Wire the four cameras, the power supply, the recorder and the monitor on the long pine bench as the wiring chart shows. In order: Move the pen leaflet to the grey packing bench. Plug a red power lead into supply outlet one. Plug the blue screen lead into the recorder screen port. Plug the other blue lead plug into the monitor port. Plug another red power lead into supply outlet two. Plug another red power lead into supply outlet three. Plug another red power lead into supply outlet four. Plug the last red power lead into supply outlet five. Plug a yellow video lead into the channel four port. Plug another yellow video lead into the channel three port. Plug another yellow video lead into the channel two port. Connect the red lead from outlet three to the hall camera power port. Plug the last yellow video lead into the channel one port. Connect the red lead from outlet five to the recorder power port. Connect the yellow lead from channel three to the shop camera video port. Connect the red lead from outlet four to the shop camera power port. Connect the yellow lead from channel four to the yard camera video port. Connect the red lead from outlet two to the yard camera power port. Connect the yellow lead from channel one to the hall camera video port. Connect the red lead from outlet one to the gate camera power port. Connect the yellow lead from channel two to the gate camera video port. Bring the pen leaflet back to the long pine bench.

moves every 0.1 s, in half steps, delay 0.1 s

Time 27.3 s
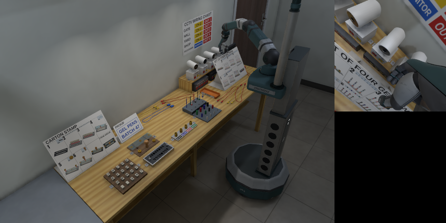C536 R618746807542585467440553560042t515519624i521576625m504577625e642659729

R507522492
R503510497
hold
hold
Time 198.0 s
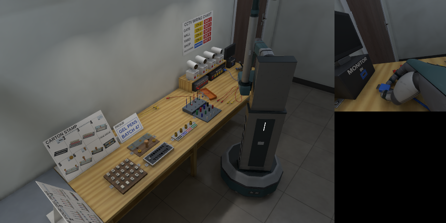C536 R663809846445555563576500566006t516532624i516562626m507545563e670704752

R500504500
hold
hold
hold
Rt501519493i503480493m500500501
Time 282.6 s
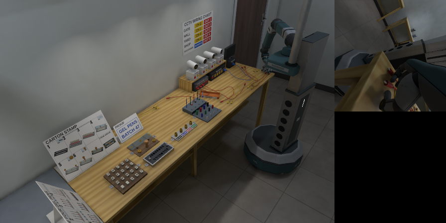C536 R725811817463589474555499416014t517526606i517567607m506544574e728685811

Ri500500501
R504500500
Ri500501500
hold
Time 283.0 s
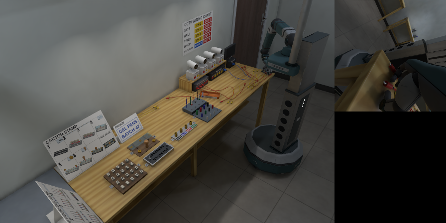C536 R725812815462589474555500417015t517526606i517568608m506544574e728685811

hold
hold
hold
Rt500502500i500498500
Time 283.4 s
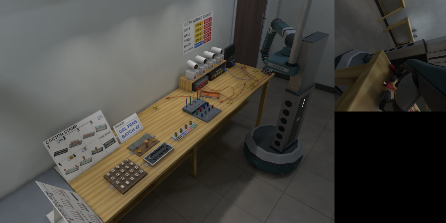C536 R725812815462589474555500417015t517526606i517568607m506544574e728685811

Rt501504500i501495500
hold
Rt501504500i501495500
Ri500495500
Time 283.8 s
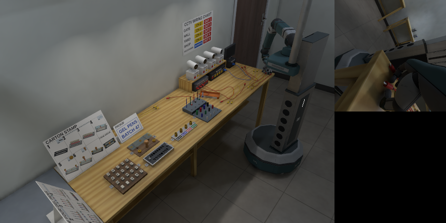C536 R725812815462589475555500417009t518530606i518563607m506544574e728684811

hold
Rt500502500i500496500
Rt500502500i501496500
Rt500503500i501495500
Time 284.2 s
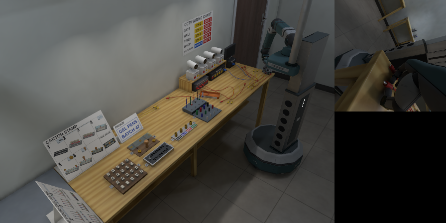C536 R725812815462589475555500417004t518532606i518559608m506544574e728684811

Rt500499500i500499500
Rt500501499i500498499m500500498
Rt500504498i500497498m500500497
Rm500500497
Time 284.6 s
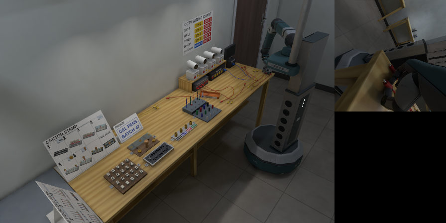C536 R725812815462589475555500417003t518533606i518558607m506544572e728684811

Rt501506498i501495498m500500497
Rt501504499m500500497
Rt500502500i500497499m500500497
Rm500500497
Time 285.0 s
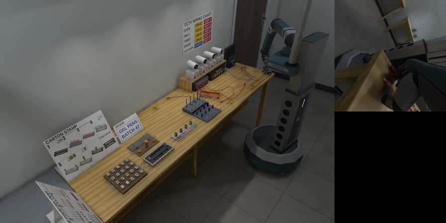C536 R725812815462589475555500417002t518534606i518558608m506544569e728684811

Rm500500497
R500502500503506492500
R498502500506516483500m500501498
R498502500511526473500t500503498i501496498m500501498
